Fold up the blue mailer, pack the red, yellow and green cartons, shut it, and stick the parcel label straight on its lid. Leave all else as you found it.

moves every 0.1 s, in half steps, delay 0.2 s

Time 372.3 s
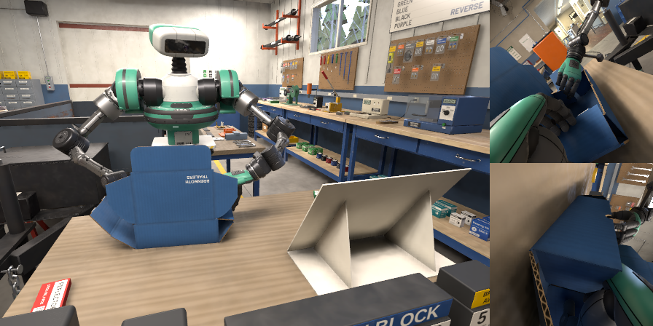C516 R431602426522551417597493522000t519536607i520552609m507545562r489543556l478542551e331556507 L482590446466594493592534518053t515495624i521425624m505428623r487428621l473425609e539546531

L483562487499498464500t503454489e497492484
L487570484500498459500
L496576482503498454500t503461489i499522497m500508500r500502500l499503500
R502506489502500500500 L502506489502500502500t502463490i499520498m499506501r500503500l499504500
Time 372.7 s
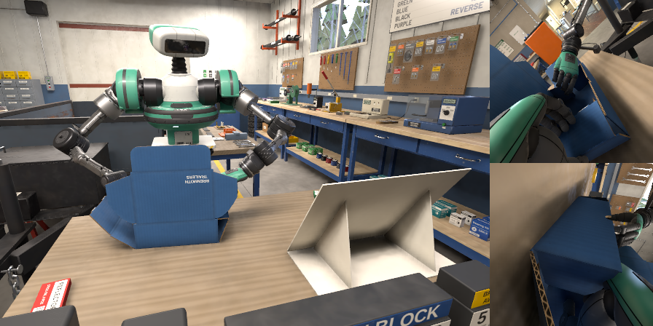C516 R430602427522551417597493522000t520536607i520552610m507545562r489543556l478542551e331556507 L479590445480597489596522518045t516486624i521423623m505429622r487428621l473425609e540543529

hold
Lt503464489i500521497m500508500r500502500l500502500
Lt502472489i500518496m500508499r500506500l500506500
Li499519496m500508499
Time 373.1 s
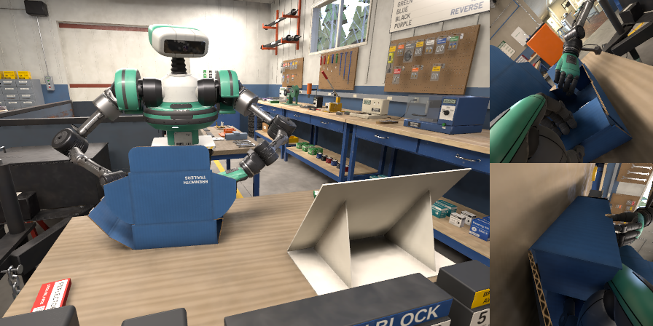C516 R430602425522552417597493521000t520536606i520552610m507545562r489543556l478542551e331556507 L480589444475596489595527517025t516472623i521431624m504433623r487431621l472429609e540544530

Rt501514494i502487490 Lt501477492i499516496m500507499r500505500l500505500
Lt500485496i500511498m500503500
Lt500490498i500508499m500501501
Lt500494499i500505500m500500501
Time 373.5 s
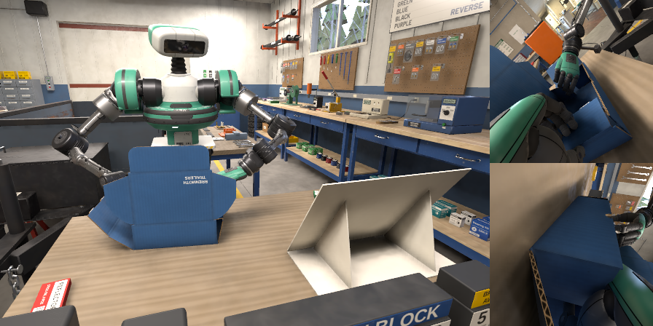C516 R430602425522552417597493522000t520536606i519552610m507545562r489543556l478542551e331556507 L480589444477597489595525518024t516473624i521432625m504435624r487437621l472435609e540544529

Lt500496499i500504500m500499501
Lt500496499i500503500
Lt499498500i500502500m500498501
Lt499498500i500501500
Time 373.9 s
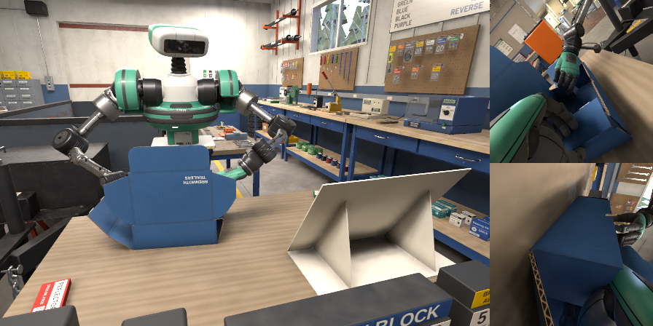C516 R430602425522552417597493522000t520536606i519552610m507545562r489543556l478542551e331556507 L480589444478597489595524518026t516475624i521433625m504436624r487438621l472436609e540543529

Lt499499500m500498501
Lm500498501
Lt499499500
hold
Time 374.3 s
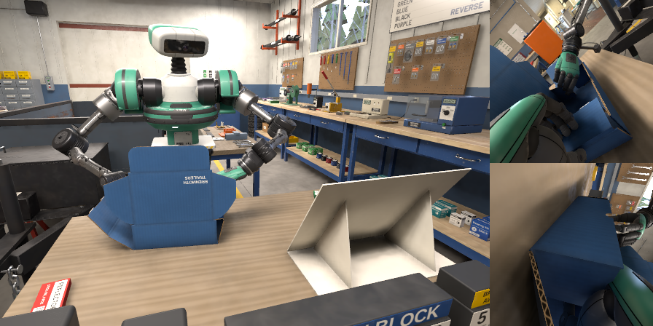C516 R430602425522552417597493521000t520536606i519552610m507545562r489543556l478542551e331556507 L480589444478597489595524518028t516477625i521433625m504435624r487438621l472436609e540543529

Lt499499500i500500501
Lm500498501
R502506502t501513494i503487489 L506514501502500502500t500501500i500498501m500497501r500498501l500499500
R498508500 L517502505505502513500t500508500i500489501m500489501r500488502l500490501
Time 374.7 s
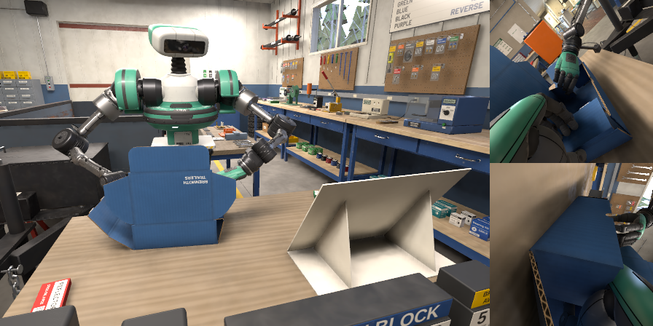C516 R430602425522552417597493521000t520536606i519552610m507545562r489543556l478542551e331556507 L480589444478597489595524518029t515478625i521433625m504434625r487438621l472436609e540543529

R492508502 L528488506505504525500t500518500i500479501m500479501r500475501l497476500
R490508502 L532474506502500530500t500521500i500476500m500476500r500472499l497473498
R488510500 L529468504498494531500i500482498m500483499l500483497
R488510500 L527468503496490529500i500492498r500490499l503493498
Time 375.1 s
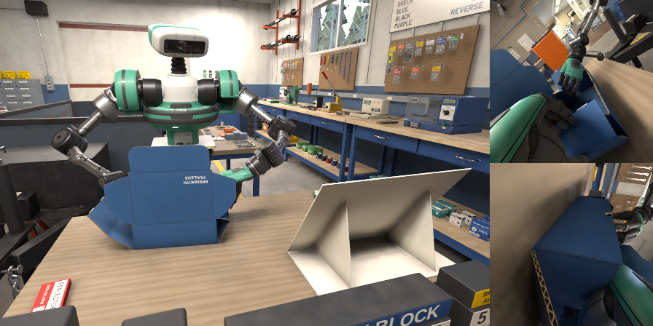C516 R429602426522552417597493521000t520537606i519552609m507545562r489543556l478542551e330555507 L483587445465593492592536517056t515489625i521418627m504418626r487420623l470418610e540545530

R490512502 L525470501494486528500i500498499l502496498
R492512502 L522472499493484526500l501497499
L518476498495486524500
L514482499495492517500e506502517
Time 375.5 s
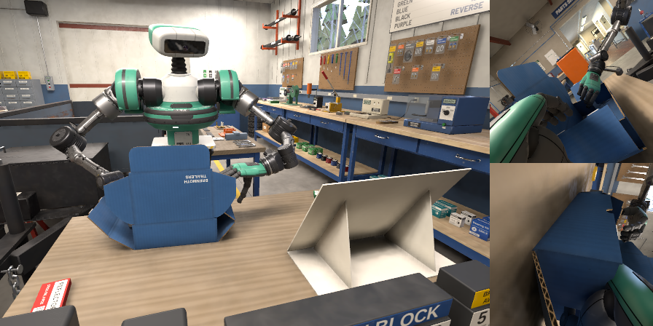C516 R427602426522552418597493521000t519537607i519551608m507545561r489543556l478542551e329553507 L489579445445582483578558524080t515500625i521406625m504406625r487405622l472405607e542547538

L508490498498494511500
hold
hold
hold
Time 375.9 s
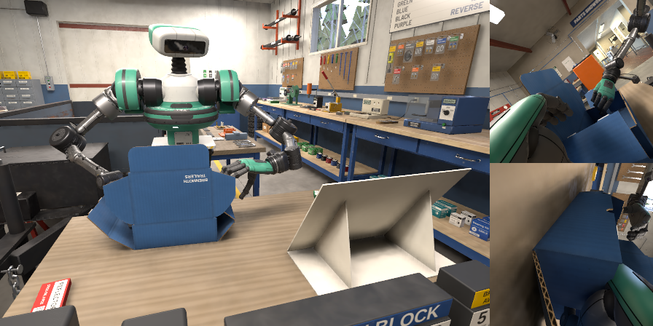C516 R427602426522552418598493521000t519537607i519551608m507545561r489543556l478542551e329553507 L491576445439576479572565526080t515500625i521406625m504406625r487405622l472404607e543548541

Rt501511495
R496512501 L500504502500500502500t500497499i500506500m500505500r500504500l500504502
R494512499496498499500 L504512507499498504500t500491499i500512500m500510500r500510500l500509503
R491510498494498499500 L506522511499496504500t500489500i500512500m500512500r500512500l500511502
R491510498492498500500 L507526513499496504500t500494500i500506500m500505500r500505500l500507501
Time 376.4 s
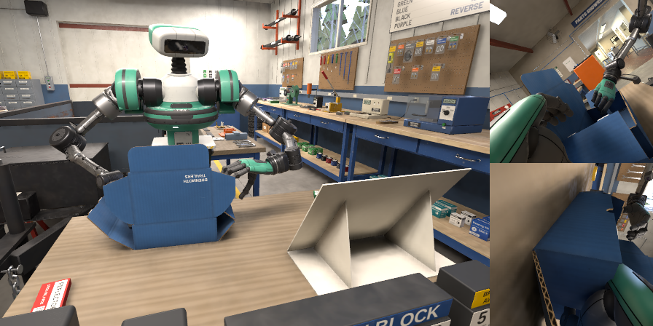C516 R427602426522552417597493521000t519537607i519551608m507545561r489543556l478542551e329553507 L491577446438575478570566526070t515497624i521412625m504411625r487409622l472408608e543548542

R493510497491498498500 L507524513499496506500t500499500i500501500r500504500l500503500
L506524509t500492500i500504500m500501500
R497512496494498499500 L504524507499498504500t500499500i500501500m500501500r500501500
R498512498 L499522504t500495500i500503500m500502500r500501500
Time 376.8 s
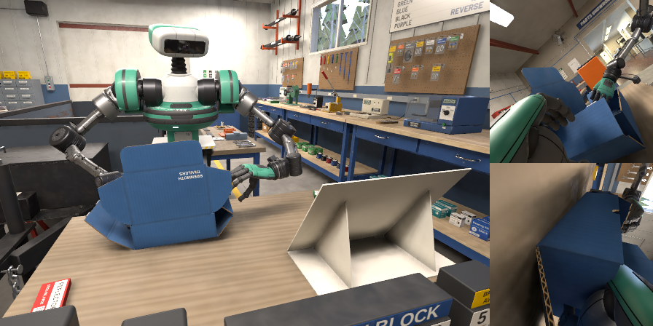C516 R425601425522550416597493521000t520537607i519551608m507545562r489543556l478542551e328553508 L492582449436573476567569528057t515490624i521418625m504416625r487417622l472416609e543551546

L498520500t500501500i500499500
L497514496
L497510496
hold
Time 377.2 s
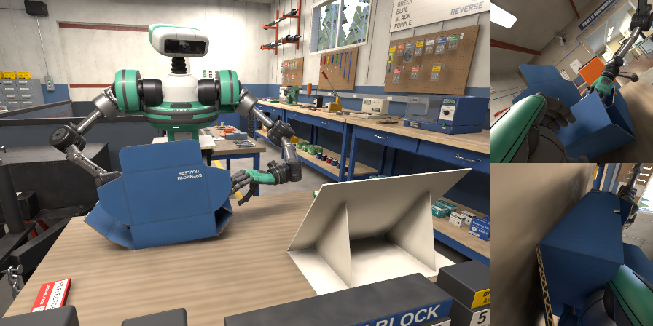C516 R425601425522550416598493521000t520537607i519551608m507545562r489543556l478542551e328553508 L492585450435572475566570528053t515487624i521420625m504418625r487418622l473416609e541552546

hold
hold
R502512498
R506510499493498497500
R506510499491498498500
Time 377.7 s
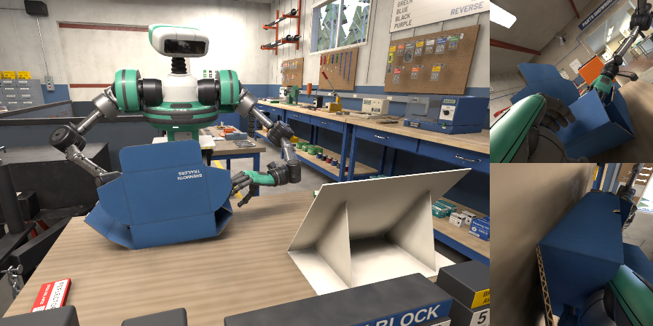C516 R426601425522550416597494521000t520537607i519551608m507545562r489543556l478542551e328553508 L492586449435572475566570528054t515487624i521419625m504418625r487418622l473416609e541553546

R506510501
R506512501
R504512499493498497500
hold
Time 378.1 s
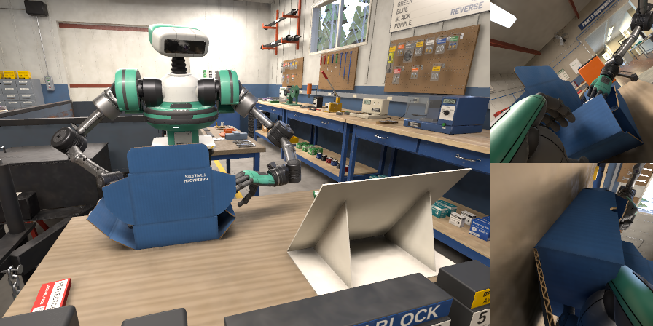C516 R427601425522549415597494521000t520537607i519551608m507545562r489543556l478542551e329554509 L492586449435572475566570528054t515487624i521419625m504418625r487418622l473416609e541553546

hold
R500512500 L493514504
L484526510500498500500t500497500i500503500m500503500r500503500l500502500
L475526509500500502500t500495500m500501500l500503500
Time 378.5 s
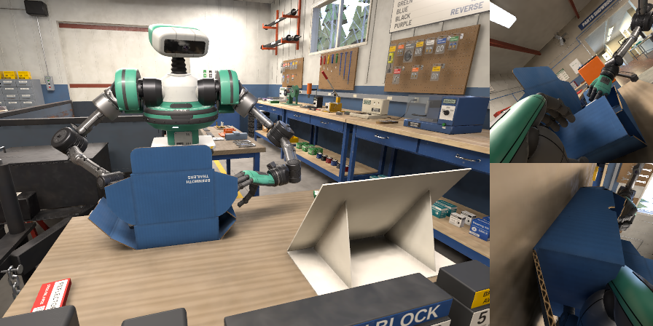C516 R427601425522548415597493522000t520537607i519551608m507545562r489543556l478542551e329555508 L492586449435572475566570528054t515487624i521419625m504418625r487418622l473416609e541553546

L474520503500502502500t501484498i500508499m500504499
L473510497500506500500t500496500i500502500m500502500
L473502495500508500500t499504500i500499500
Rt499512494 L472494494500508500500t499509501i500497501e496496482
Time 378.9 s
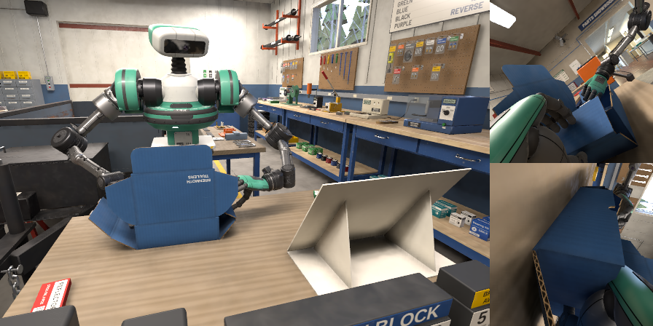C516 R427601425522548415597493522000t520537607i519551608m507545562r489543556l478542551e329555508 L486591451434571476566570527039t516477624i521425625m504422625r487421622l473419609e539556546

L472490494502508498500t500505500
L474490491502508498500
L472494492502508498500
L472498494503508493500t500499500
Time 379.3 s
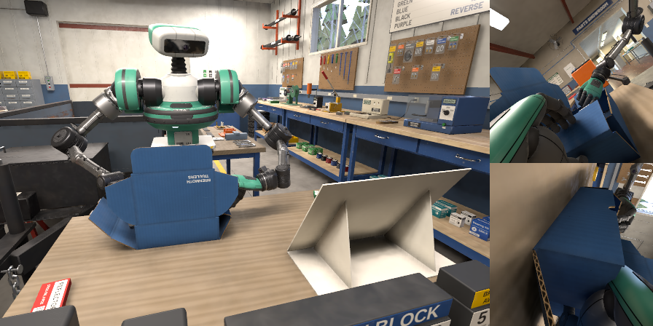C516 R427601425522548415597493522000t520537607i519551608m507545562r489543556l478542551e329554508 L481590450434572480568570523049t515486624i521422626m504422625r487421622l473419609e538555544

L474502493503506487500
L480506492504504481500
L484510493507502474500t500498501
L487512495508502470500
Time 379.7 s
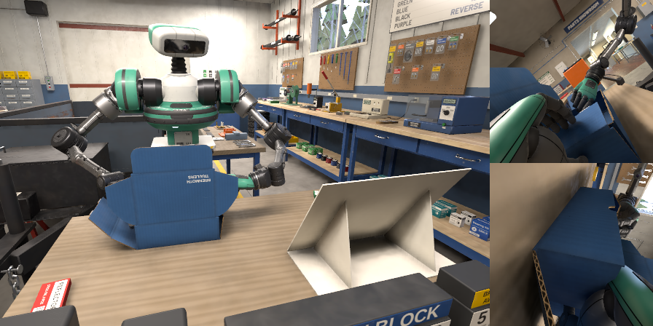C516 R427601425522548415597493522000t520537607i519551608m507545562r489543556l478542551e329554508 L475590449439578485575563521049t515486624i521422626m504422625r487421622l473419609e537554539

L487512497510500467500
L489512496508500470500t500498500
L491510496507500474500
L493510495506500480500
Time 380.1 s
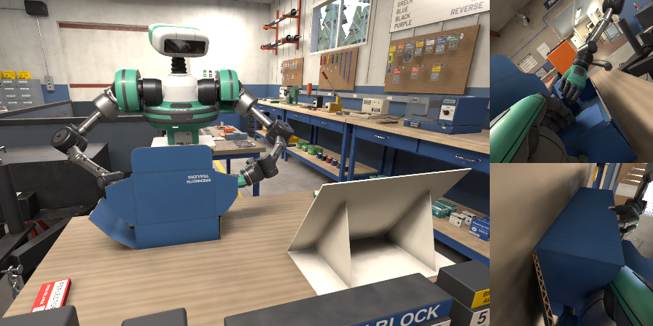C516 R427601425522548415597493522000t520537607i519551608m507545562r489543556l478542551e329554508 L474593449458590490587543524048t515485625i521422626m504422625r487421622l473419609e539549535

L495508495503500485500t500499499e505484485
L496512493498498482500
L500518490495498477500i500503500r500503500l500502500
L500520490496498472500t500493499i500504499m500502499r500506500l500506500
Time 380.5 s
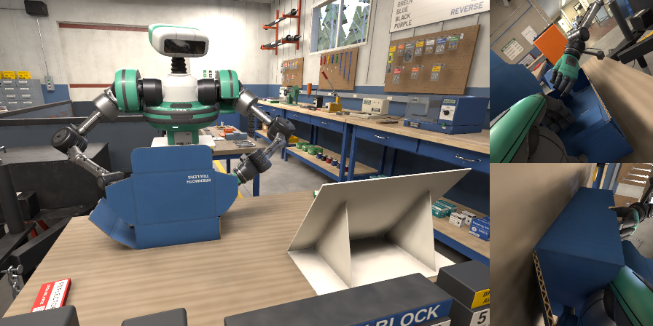C516 R427601425522548415597493522000t520537607i519551608m507545562r489543556l478542551e329554508 L473595448470595492592531525047t515484624i521422626m504422625r487421622l473419609e540547532

L498522488498498472500t500492500m500502500r500506500l500506500
L499520486500500469500m500502500
L499520486504500469500t500493499i500503500m500502500r500503500l500503500
L501520485504500469500t500492499i500505500m500503500r500503500l500503500
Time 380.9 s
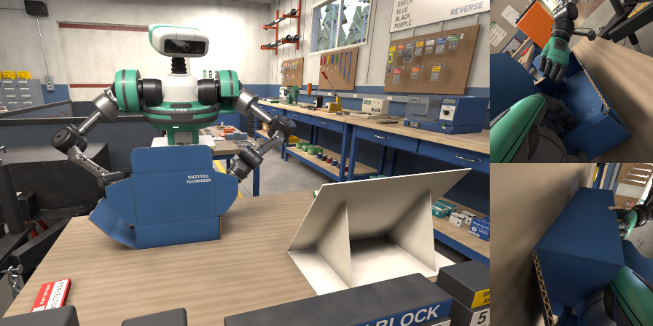C516 R427601425522548415597493522000t520537607i519551608m507545562r489543556l478542551e329555508 L474599446492599490596510525040t515479624i521425625m504424625r487427622l473425609e539544528

L500520488502500471500t500492499i500506500m500504500l500503500
L502516491502500479500t500491499i500506500r500502500
L503512495503500487500t500490498i500505499m500504499r500503500l500503500
L506510499502500498500t500488497i500506499m500504499r500503500l500503500
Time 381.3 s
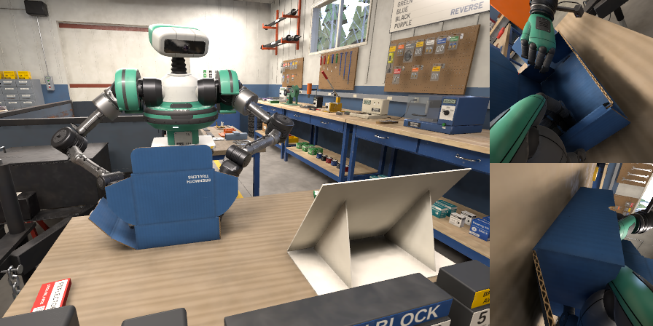C516 R427601425522548415597493522000t520537607i519551608m507545562r489543556l478542551e329555508 L475603444512599492596490525032t516475624i521430625m504428625r487430622l473428609e536542522

L506506501497500507500t500488497i500506499m500504499r500504500l500504500
L509502502495500517500t500488497m500503500
L511498502495500526500t500489497i500505499m500503500
L511498502492500530500t501489497i500506499m500503500r500502500l500502500
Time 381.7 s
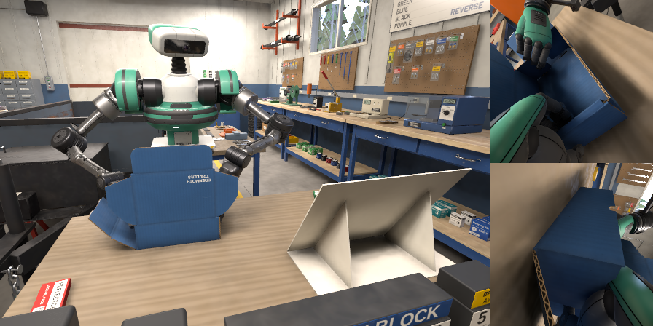C516 R427601425522548415597493522000t520537607i519551608m507545562r489543556l478542551e329555508 L476604444512599491596491526022t516470623i521434624m504432624r487434622l473432609e536542522

L511498502492500532500t501489497i500507498m500503499l500502500
L511496502492500532500t501489497i499508498m500503499r500503500l500502500
L511498502492500530500t501489497i499508498m500504500l500502500
L508500500493500526500t501489497i499509498r501505498l500502500
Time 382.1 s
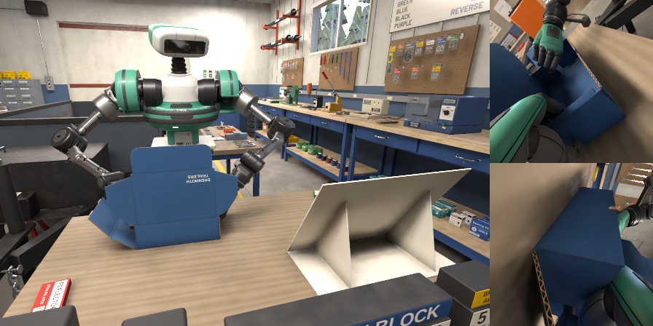C516 R427601425522548415597493522000t520537607i519551608m507545562r489543556l478542551e329555508 L478603445490599487596513525012t515464621i521437624m504435624r487435622l473434609e539545529

L506500499495500517500t501488496i500510497m500504499r501506498
L506498499498498509500t502487496i500511497m500505499l500503499
L504498497t502485495i500511496m500505498l500504499
Lt502484494
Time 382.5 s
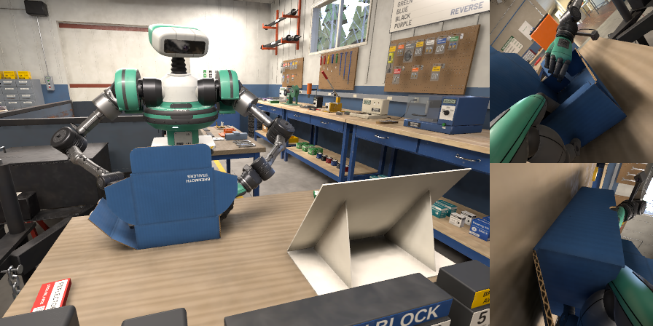C516 R427601425523548415597493522000t520537607i519551608m507545562r489543556l478542551e329554508 L478603445474595483592529524007t515461621i521440624m504438624r488438622l473434609e539549534

Rt498512494 Lt502482493i499512496m501505498l500503500
Lr500505498
Lt502481492i499513495m500506498
L504498497498498500500t502480492l500504499
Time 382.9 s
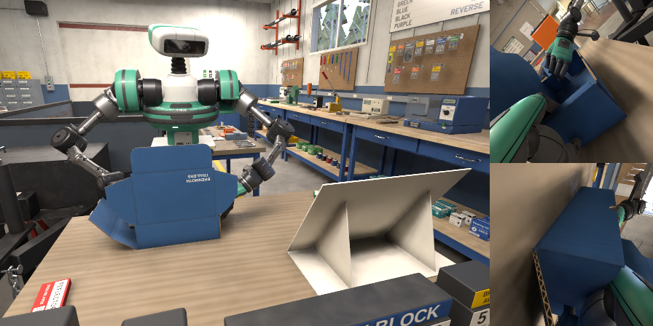C516 R427601425523548415597493522000t519537607i519551608m507545562r489543556l478542551e329554508 L478603445474595483593529524005t515461622i521441624m504439624r488438622l473434609e539549534

L502498500493496495500
L500498502487492488500t502482493i500511496e517484515
L499500504486490482500t501484494
L496500503484492483500t501486495i499510496m501505498
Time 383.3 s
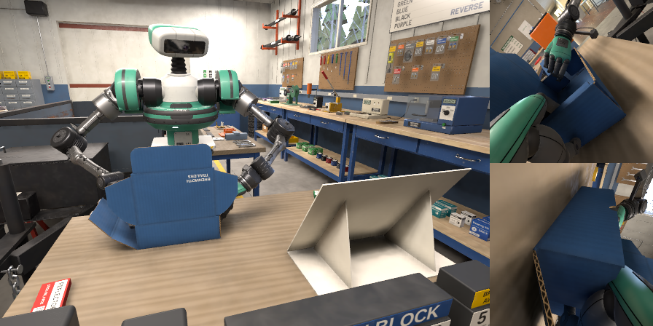C516 R427601425523548415597493522000t519537607i519551608m507545562r489543556l478542551e329554508 L479603446479596479593526525004t515460622i521442624m504440624r488438621l473435609e541547535

L496502503484494483500t501487495i499509496
L498502500485494485500t501487495l501502500
L498502500485496485500t501487495i500508497m500504498r500504499
L498500500485496485500t501486495i499509497m500506497
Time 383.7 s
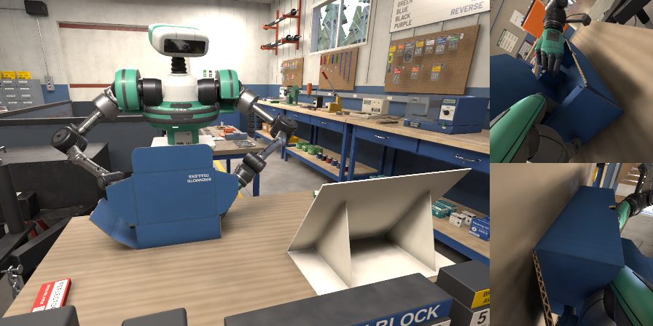C516 R428601426523548415597493522000t519537607i519551608m507545562r489543556l478542551e329554508 L478604446492595469595517527005t515461622i521442624m504440624r488439621l473436609e543545537

L498500500483498485500t501487495
L498502500483498487500
L498504500483498487500r501505498
L498504500483498487500l499500500
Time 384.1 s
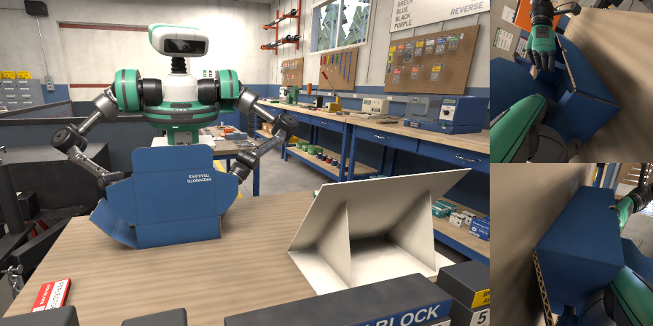C516 R428601425522548415597493522000t519537607i519551608m507545562r489543556l478542551e329554508 L478604446503590457596509527005t515461622i520442624m504440624r487439622l473437609e545544540

L498504502479498486500
L498506502474498483500
L498506502470500486500
L498506500471500490500
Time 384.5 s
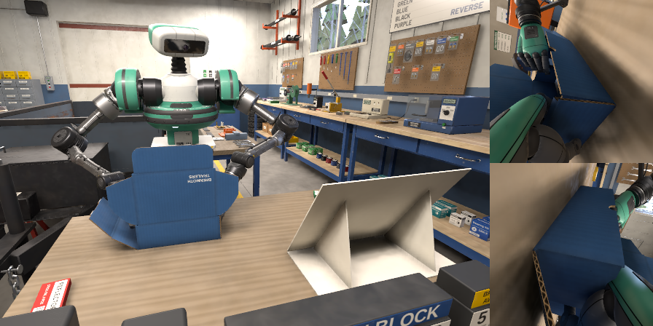C516 R428601425522549415597493522000t519537607i519551608m507545562r489543556l478542551e329554508 L478604446512583446596504527005t515461623i520442624m504441624r488440621l473437609e545545542

L500508500478500492500i500508498r500502499l500501500
L500512500485500495500
L502518500489500496500
L502522500t499484495i500506498r500501500l500501500
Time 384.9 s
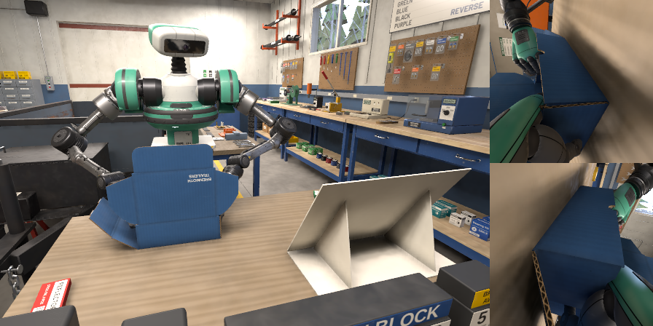C516 R428601426522548415597493522000t519537607i519551608m507545562r489543556l478542551e329554508 L478603446517572433596503527005t516463623i521444624m504442623r488441621l473437609e544549548

L504524499t501481493i500507497m500502500
L504526499m500503500
Ll500501500
hold
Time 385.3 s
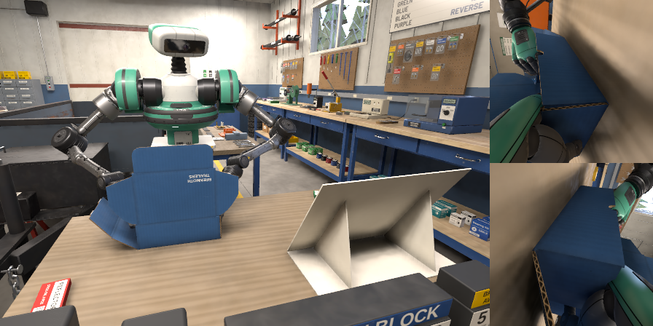C516 R428601426522548415597493522000t519537607i519551608m507545562r489543556l478542551e329554508 L478604446518572433596503528005t516463623i521444624m504442624r488441621l473438609e544550548

hold
hold
Ll500501500
hold
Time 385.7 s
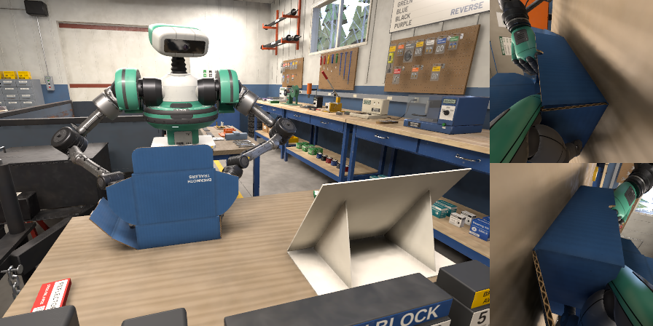C516 R428601425522548415597493522000t519537607i519551608m507545562r489543556l478542551e329554508 L478604446518572433596503528005t516463623i521444624m504442624r488441621l473439609e543550548

hold
hold
hold
hold
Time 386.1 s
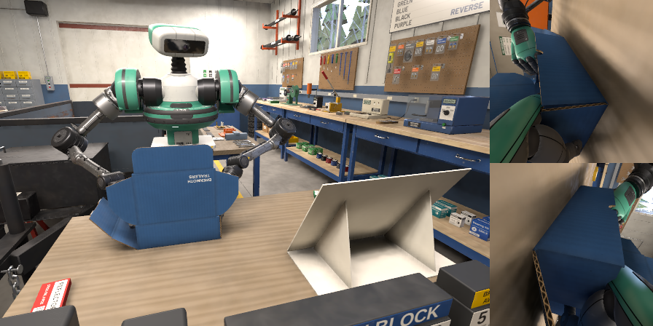C516 R427601425522548415597493522000t519537607i519551608m507545562r489543556l478542551e329554508 L478604446518572433596502528005t516463623i521444624m504442624r488441621l473440609e543550548

L502526502
hold
L502528502
hold
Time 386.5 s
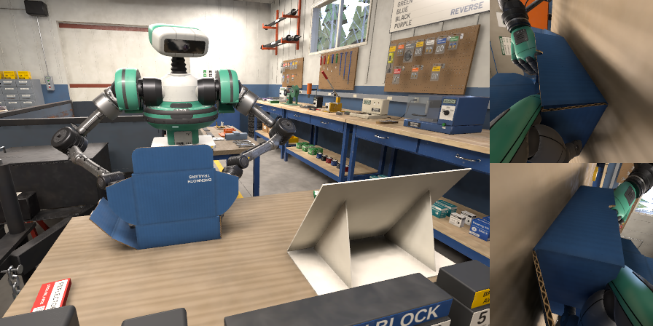C516 R427601425522548415597493522000t519537607i519551608m507545562r489543556l478542551e329554508 L478604446518572433596502528005t515463623i521444624m504442624r488441621l473440609e543550548

hold
L504528501491502498500
hold
Rt498512493i502489492
L502528502491502498500i499508497
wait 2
Lt502485495i500506498m500502499
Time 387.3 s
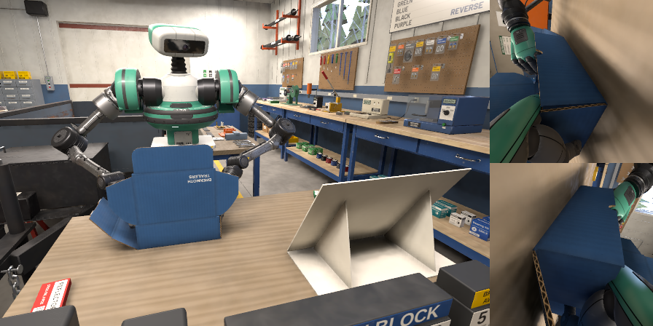C516 R427601425522548415597493522000t518537607i520551608m507545562r489543556l478542551e329555508 L478604446518572433596503529005t515463623i521444624m504442624r488441621l473440609e543550548

Lt501495499i500502500m500501500r500501500
Lt500501500i500499500m500499500r500499500l500499500
Lt500501500r500498500l500498500
L504526501t500501500i500498500m500497500r500497500l500497500
Lt500501499i500497500m500497500r500497500l500497500
Lt501505499i500493500m500494500r500494500l500493500
Lt501509500i500492501m500493501r500493500l500492500
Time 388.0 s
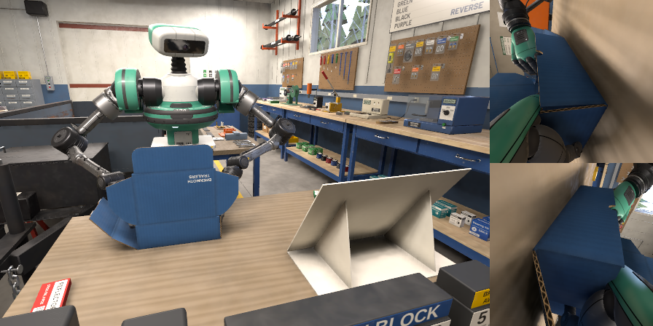C516 R427601425522548415597493522000t518537607i520551608m507545562r489543556l478542551e329555508 L477604446517572433596503528009t514466624i521442624m504441624r488439621l473438609e543550548

Lt501509501i500493501m500494501
Lt500504501
L508524500i500498500
L508514500493500497500m500499500
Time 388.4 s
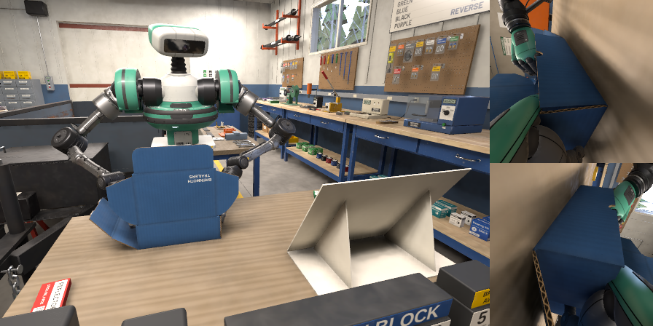C516 R427601426522548415597493522000t518537607i520551608m507545562r489543556l478542551e329555508 L477604446517572433596503528027t515475624i521433625m504433625r488432621l473430609e543550548

L508504498495500497500
L506496499
L504488499494502499500
L502484500
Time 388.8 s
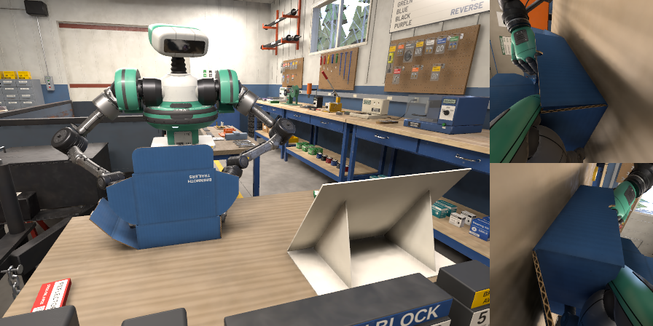C516 R428601426522548415597493522000t518537607i520551608m507545562r489543556l478542551e329555508 L478604446518572433596502529028t515475624i521432625m504432625r488431621l473429609e543550548

L501484496
hold
Rt499513492 L500498498
hold
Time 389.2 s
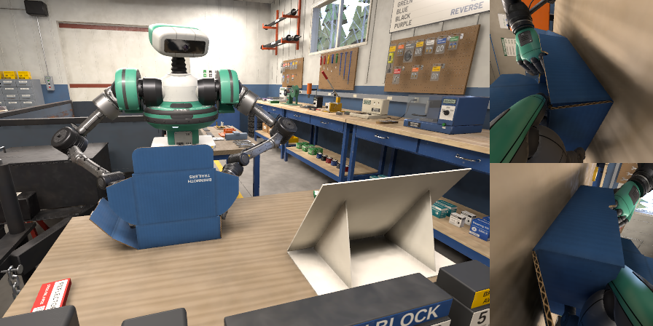C516 R428601426522548415597493522000t518537607i520551608m507545562r489543556l478542551e329554508 L478601446518571431596503528028t515475624i521432625m504432625r488431621l473429609e544549549

hold
L500480500515500503500t500501500i500499500m500499500r500499500l500499500
L500462502528500506500
L500454502535500509500
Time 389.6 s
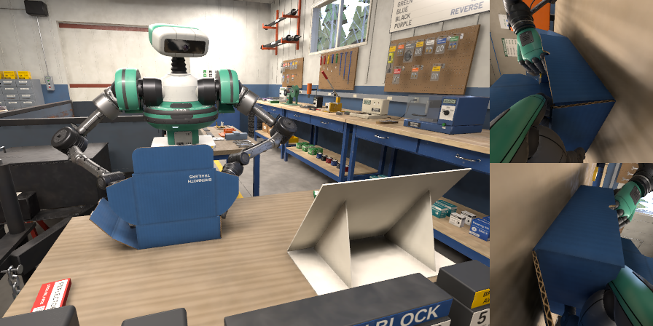C516 R428601426522548415597493522000t518537607i520551608m507545562r489543556l478542551e329554508 L478600446518571432596503528028t515475624i521432625m504432625r488431621l473429609e544549549

L501460504537500509500
L503464504537500509500
L505470503535500509500
L506476501535500511500
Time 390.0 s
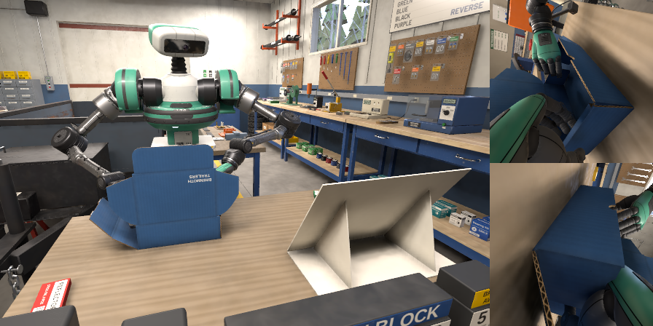C516 R428601426522548415597493522000t518537607i520551608m507545562r489543556l478542551e329555508 L478592448513586451596501528029t515475624i521431625m504431625r488430621l473428609e547542543

L508480500535500511500
L508480500535500511500
L506480501533500510500
L506482501531500510500
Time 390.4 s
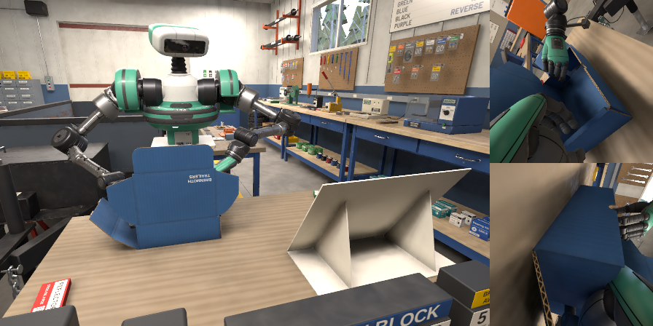C516 R428601426522548415597493522000t518537607i520551608m507545562r489543556l478542551e329555508 L480587450506597475596501528029t515475624i521431625m504431625r488430621l473428609e547538537

L506484501528500508500
L506488501522500506500
L502492500515500505500
hold
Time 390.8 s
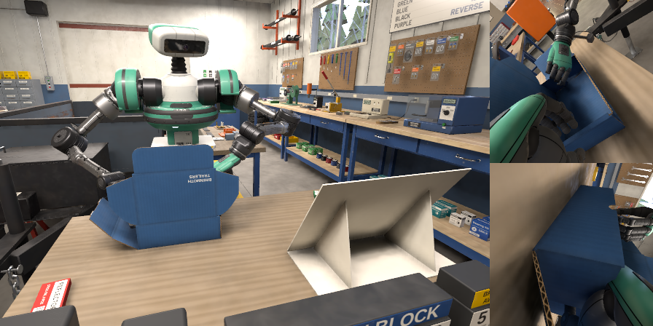C516 R428601426522548415597493522000t518537607i520551608m507545562r489543556l478542551e329555508 L481583451500600496596501528029t515475624i521431625m504431625r488430621l473428609e545537531

hold
hold
Rt500507497i501494497 L502516500
Rt500500499i500499500 L506530501
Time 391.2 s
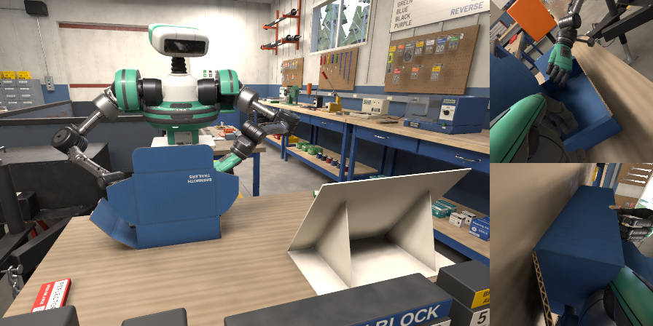C516 R428601426522548415597493522000t518537607i520551608m507545562r489543556l478542551e329555508 L481583452498600501596502528029t515475624i521431625m504431625r488430621l473428609e544537530

Rt500499500i500501500 L506532501
R498506498496500499500 L504524499
R495476505507500503500t500499500 L500516498
R494442511519500504500t500499500i500501500 L500512498
